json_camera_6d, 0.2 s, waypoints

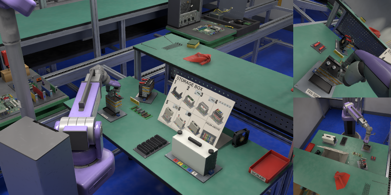R -205 -15 2004, -1 86 52, 74 -35 58, 0, tips 15 39 121, 16 61 122, 6 33 77, -8 27 70, -16 30 59. Base. Camera 1165, 0 -86 -52
{"arm": {"position": [-0.205, -0.015, 2.004], "rotation": [-0.675, -0.386, 0.628, 0.737, -0.345, 0.580], "gripper": 0.000, "thumb": [0.015, 0.039, 0.121], "index": [0.016, 0.061, 0.122], "middle": [0.006, 0.033, 0.077], "ring": [-0.008, 0.027, 0.070], "little": [-0.016, 0.030, 0.059]}, "base": [0.000, 0.000, 0.000]}

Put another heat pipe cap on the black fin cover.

{"arm": {"position": [-0.205, -0.012, 2.006], "rotation": [-0.675, -0.386, 0.629, 0.738, -0.345, 0.580], "gripper": 0.000, "thumb": [0.016, 0.047, 0.118], "index": [0.017, 0.054, 0.120], "middle": [0.006, 0.033, 0.077], "ring": [-0.008, 0.027, 0.071], "little": [-0.016, 0.030, 0.059]}, "base": [0.000, 0.000, 0.000]}
